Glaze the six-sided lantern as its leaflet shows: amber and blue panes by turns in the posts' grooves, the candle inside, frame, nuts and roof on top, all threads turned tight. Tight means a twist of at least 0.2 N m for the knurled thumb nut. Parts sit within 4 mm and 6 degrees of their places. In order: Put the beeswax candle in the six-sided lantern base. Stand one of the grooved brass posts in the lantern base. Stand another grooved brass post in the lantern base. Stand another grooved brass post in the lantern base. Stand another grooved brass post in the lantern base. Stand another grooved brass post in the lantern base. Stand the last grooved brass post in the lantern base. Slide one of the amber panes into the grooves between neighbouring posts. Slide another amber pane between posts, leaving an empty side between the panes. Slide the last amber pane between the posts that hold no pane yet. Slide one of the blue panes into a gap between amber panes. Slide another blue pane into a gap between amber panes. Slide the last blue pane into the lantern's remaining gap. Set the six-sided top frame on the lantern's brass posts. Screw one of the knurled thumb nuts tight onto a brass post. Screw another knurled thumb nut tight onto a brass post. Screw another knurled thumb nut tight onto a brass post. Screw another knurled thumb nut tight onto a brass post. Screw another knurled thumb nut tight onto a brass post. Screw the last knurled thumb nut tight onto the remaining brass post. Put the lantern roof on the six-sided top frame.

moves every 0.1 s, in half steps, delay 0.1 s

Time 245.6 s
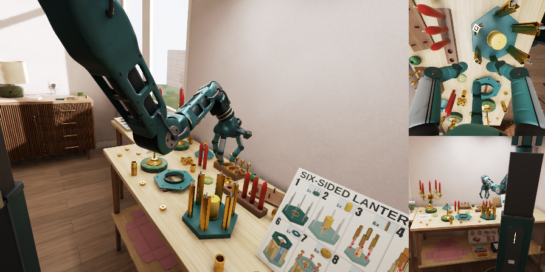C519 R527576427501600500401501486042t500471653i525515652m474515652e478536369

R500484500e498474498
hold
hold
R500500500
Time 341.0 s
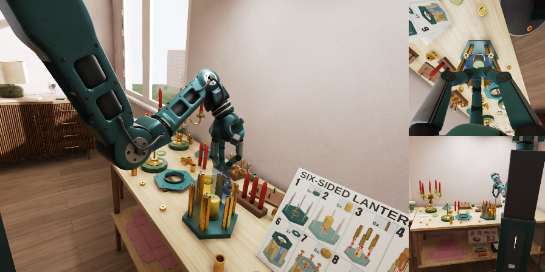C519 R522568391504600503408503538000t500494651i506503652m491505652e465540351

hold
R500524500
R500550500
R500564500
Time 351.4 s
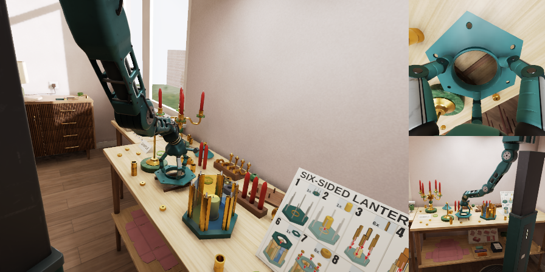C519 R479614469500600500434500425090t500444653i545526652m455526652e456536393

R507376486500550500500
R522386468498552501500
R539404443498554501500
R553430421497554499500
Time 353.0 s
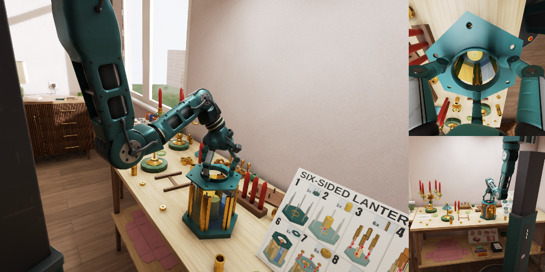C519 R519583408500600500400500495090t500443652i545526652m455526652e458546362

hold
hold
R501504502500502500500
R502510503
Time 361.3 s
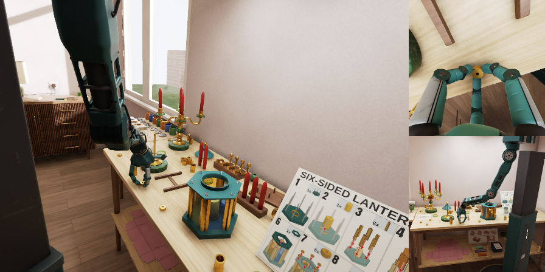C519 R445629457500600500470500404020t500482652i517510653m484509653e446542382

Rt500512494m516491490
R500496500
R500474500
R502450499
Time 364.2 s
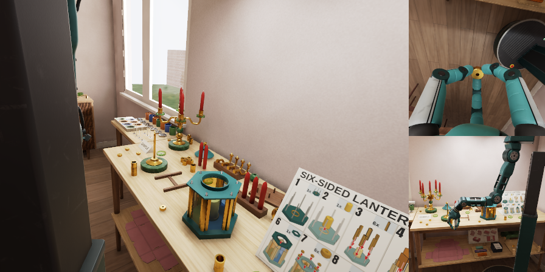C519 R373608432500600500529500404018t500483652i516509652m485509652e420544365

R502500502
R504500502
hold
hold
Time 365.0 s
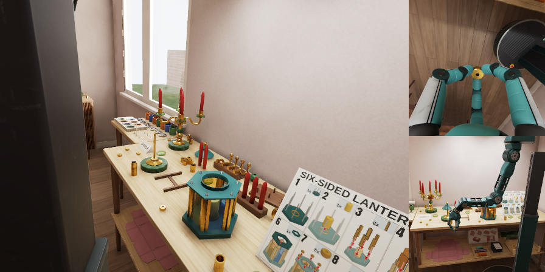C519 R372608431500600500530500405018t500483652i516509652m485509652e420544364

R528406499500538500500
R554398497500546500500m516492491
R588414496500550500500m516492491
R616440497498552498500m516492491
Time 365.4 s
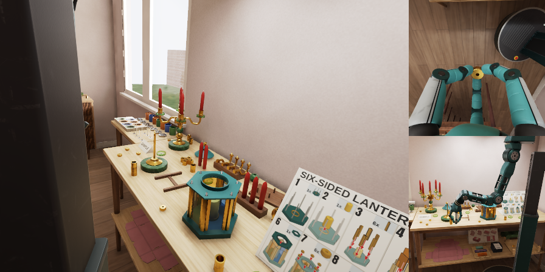C519 R380588431499600501501501400018t500483652i516509652m485509652e423545362

R632468495498552498500m516492491
R636486495498554498500i483492490m516493491
R638496495498554498500i483492490m516493491
R638498497498552498500i484492491m516493492
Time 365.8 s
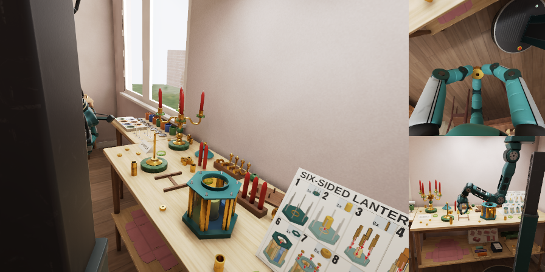C519 R407582430499600500463500407018t500483652i516509652m485509652e431546357

R638498495500552498500i484492491m516492491
R638498495500552496500i484492491m516492491
R638498495500552496500i484492491m516493491
R640500495498552498500i484492491m516493491
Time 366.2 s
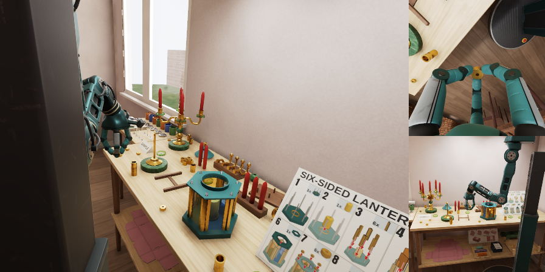C519 R436581429499600500431500427018t500483652i516509652m485509652e435547355

R638500495498546498500i484492491m516493491
R638500495500536498500i484492491m516493492
R640498497500520498500i484492491m516493492
R640498495i484492491m516493492
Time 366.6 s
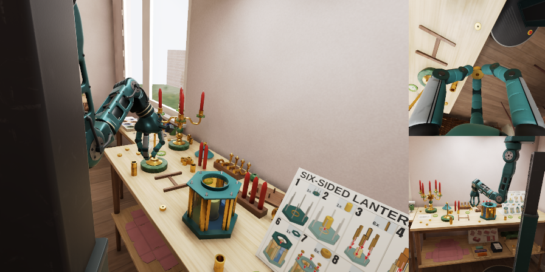C519 R465581428499600500413499451018t500483652i516509652m485509652e439546360

R640498495i484492491m516493491
R640498495i484492491m516493491
R638498495i484492491m516493491
R638500495i483492491m516493492
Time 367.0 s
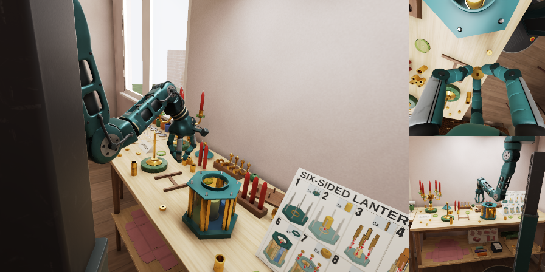C519 R495581427499600500412499452018t500483652i516509652m485509652e449544367

R638502497i483492491m516493492
R632506497i483492491m516493492
R604514497i483492491m516493491
R570522496i483492491m516493491
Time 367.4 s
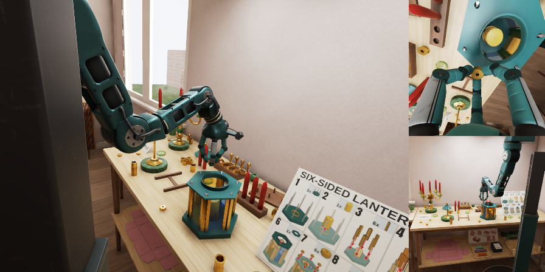C519 R522582427499600500412499452018t500483652i516509652m485509652e463538373

R534516499i483492491m516493491
R510506498i483492491m516493492
Ri483492491m516493492
R500500500i483492491m516493492
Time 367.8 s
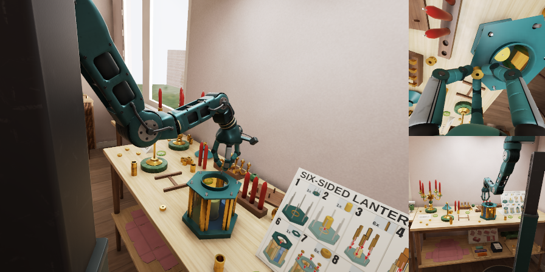C519 R529584426499600500412499452018t500483652i516509652m485509652e465537374

R500500502500500498500i483492491m516493492
R498506506i483492491m516493491
R494514510i483492491m516493491
R494516508i483492491m516493491
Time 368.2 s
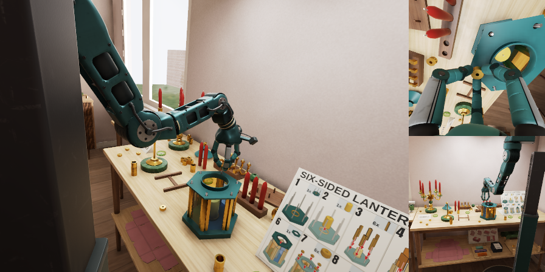C519 R528585427500600500412500452018t500483652i516509652m485509652e465537374

R496514504i483492491m516493492
R498516500i483492491m516493492
R498514498502508500500i483492491m516493492
R500510498502546500500i483492491m516493492
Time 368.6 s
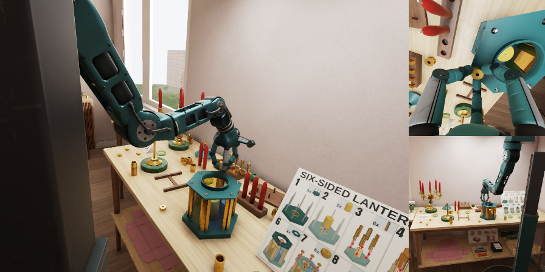C519 R527589428500600500412500452018t500483652i516509652m485509652e464537374

R500506498500588502500i483492491m516493491
R500502498498610500500i484493491m516493491
R500500498498614500500i484493491m516493491
R500500498500614500500i484493491m516493491
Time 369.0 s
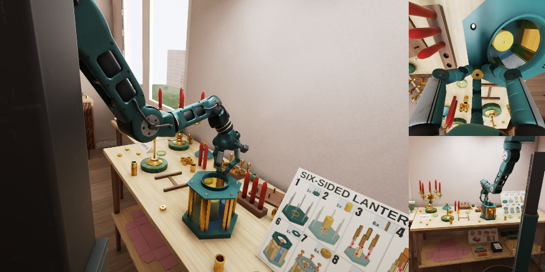C519 R527590428500600500401500514018t500483652i516509651m485509652e467533382

R500500500500614500500i484493492m516493492
R500500500500614500500i484493492m516493492
R500500500500614502500i483493492m516493492
R500498500504612502500i483493492m516493492
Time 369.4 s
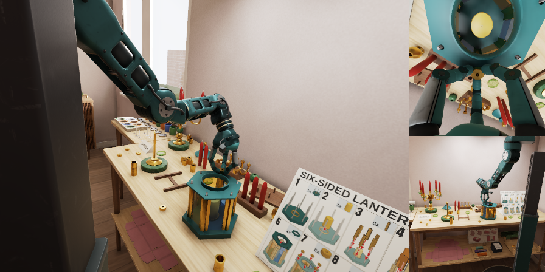C519 R527590428500600501445499583018t500483651i516509651m485509652e477520394

R500498500508612502500i483493491m516493492
R500498498512614500500i483493491m516493492
R500498498514614498500i483493491m516493492
R500498500510614496500i483493491m516493492
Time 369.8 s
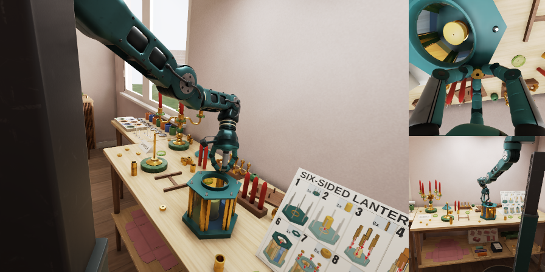C519 R527590427503600507524493597018t500484651i516509652m485509652e486510396

R500498502506614498500i483493491m516493492
R502498502502614502500i483493491m516493491
R502498504502614504500i483493491m517493491
R504498504500614506500t500509496i483493491m517493491
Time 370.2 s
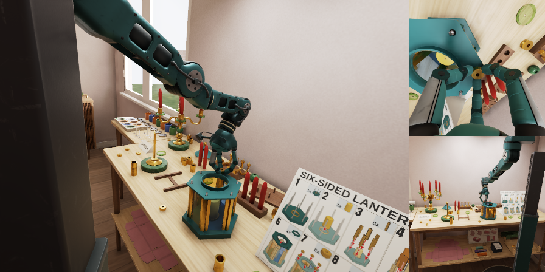C519 R527590427508600503588491547019t500484651i516509652m485509652e491508393

R504498502502614508500i483493491m517493491
R506500502504614508500i483493491m516493491
R506500502504614508500i483493491m516493492
R506500500506616504500i483493491m516493492
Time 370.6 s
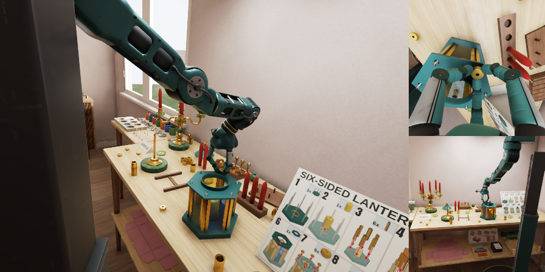C519 R527590428502600498594497466019t500483652i516509652m485509652e490516384

R504500500506616500500i483493491m516493491
R504500500504614498500t500510495i483493491m516493491
R504500500502614498500i483493491m516493491
R504500498502614496500i483493491m516493491
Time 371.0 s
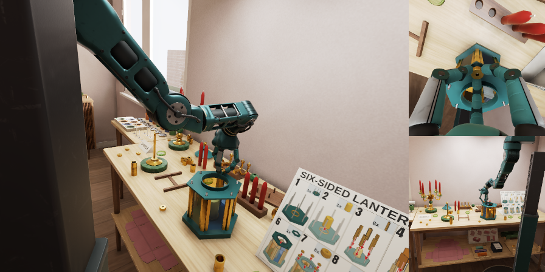C519 R527590428499600499538499408019t500483652i516509651m485509652e478530375

R502500498500616496500i483494491m516493491
R502500498500616496500i483494492m516493492
R502498498500608496500i483494492m516493492
R502498498502568494500i483494492m516493492
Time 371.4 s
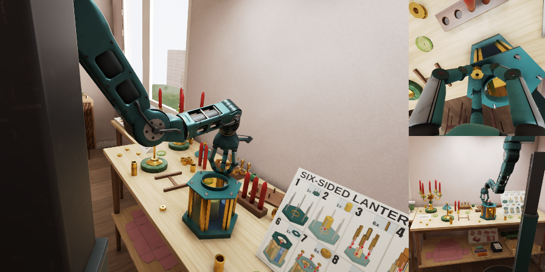C519 R527590428498600499456499410019t500483651i516509651m485509652e468537372

Ri483494491m516493491
Ri483494491m516493491
Ri483494491m516493491
Rt500508497i487495494m512495494
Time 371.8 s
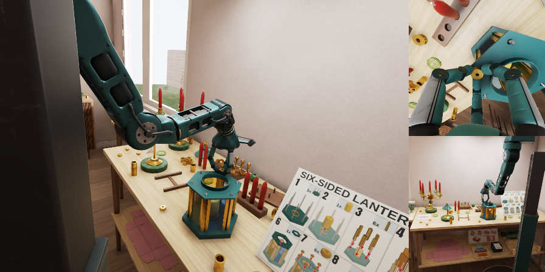C519 R527590428500600500439500420019t500483651i516509651m485509652e466537372

Rt500503499i496498498m504498498
R502498498500490500500t500499500i501500500m499500500
R502496498500452500500t500499500i501501500
R502492496500414500500t500498500i501501500m499501500
R502490498500392500500t500498500i502501500m499501500
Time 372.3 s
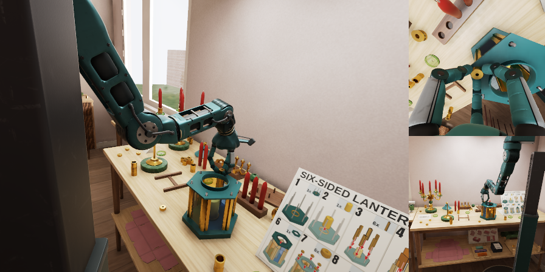C519 R527589428500600500459500409023t500481652i517510652m483510652e469536371

R500490500500386500500t500497499i503502500m497502500
R500492502500384500500
R500496502500384502500
R500498502500386502500t500498500i501501500m498501500
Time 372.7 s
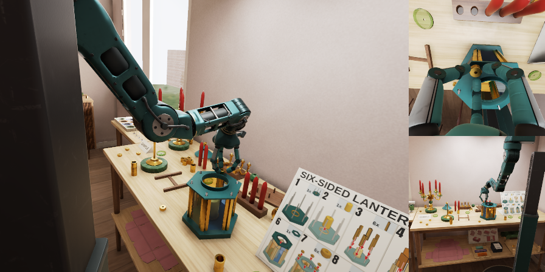C519 R528588427501600499540499408029t500477651i520512652m480512652e481528376

R500498502498386500500t500498501i501501501
R500496502496386496500
R498496502496386494500
R496496500498386492500i501500500
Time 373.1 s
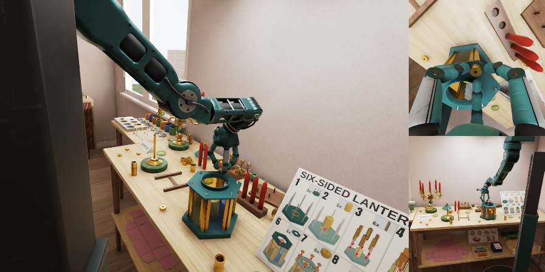C519 R528588428504600499595496469033t500475652i521512653m479512652e490514386

R496496500500386490500
R498496500500386492500
R498498500498386496500
R500498502498388500500
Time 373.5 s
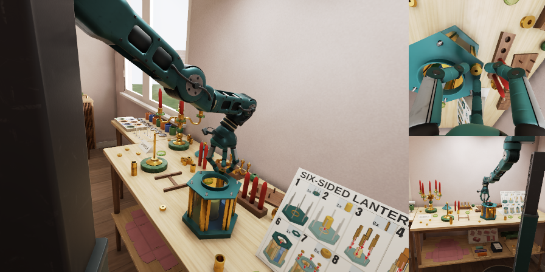C519 R527587427508600505586490550033t500475652i522513652m479512652e489509393

R502500500500386502500
R502500500496386502500
R498502502490386500500
R500502504488386498500
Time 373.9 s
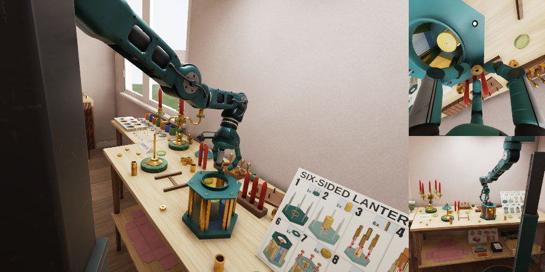C519 R528587427501600507521493598033t500475652i522513652m479512652e484511396

R498502502490386498500
R498500502494386496500
R498500500496386496500
R498500498498386498500
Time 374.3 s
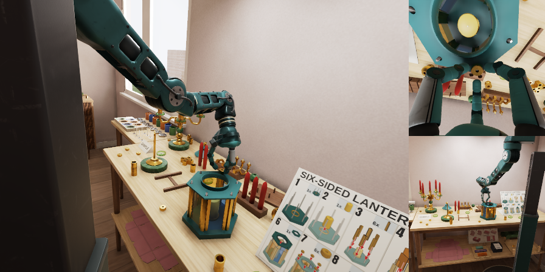C519 R527587428499600501441499581033t500475652i522513652m479512652e473525390

R498502498500386498500
R500506498500386498500
R500508498500386500500
R500510498500386500500
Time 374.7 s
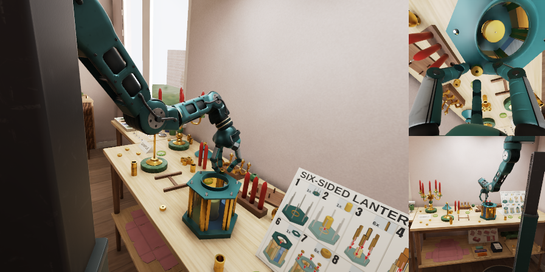C519 R527588428500600500400500510033t500475652i522513652m479512652e466535379

R500508500502394498500
R500506500502434498500
R502502500502476500500
hold
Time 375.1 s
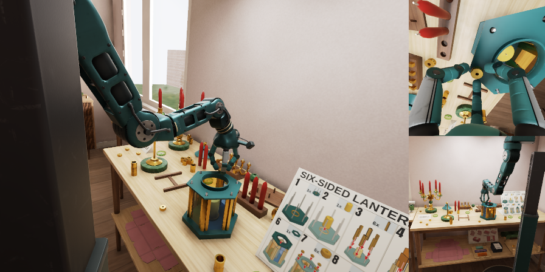C519 R528589428501600500413501451033t500475652i522512652m479512652e464537374

hold
hold
R498500498500500500500
Rt500505500i496498500m504498500
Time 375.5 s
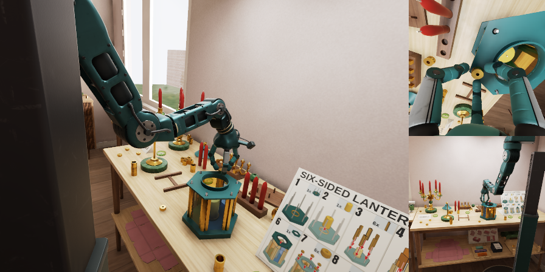C519 R528589428500600500413500451033t500475652i522512652m479512652e464537373

R498502500500502500500
R498502500t500505500i496498500m504498500
R498500500500502502500t500504500i496498500m504498500
R500500500500526502500t500503499i497498499m504498499
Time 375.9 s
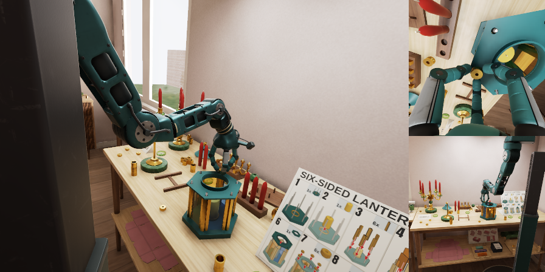C519 R527589428500600500412500452024t500480653i518510652m482510653e464537373

R500500500500568500500t500508496i491495495m510494495
R500500500498598500500t500511495i488493493m514492492
R500500500498610500500
R500498502500614500500t500512494i487492493m516490491
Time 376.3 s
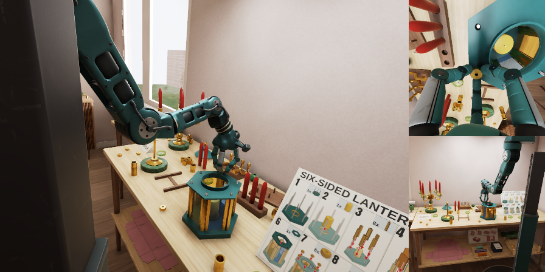C519 R527590428499600500400499502019t500482652i515509651m484509652e466534380

R500498502500614498500t500514493i484491491m519489489
R502498500500614500500
R502498500500614502500t500514493
R502496500504614502500
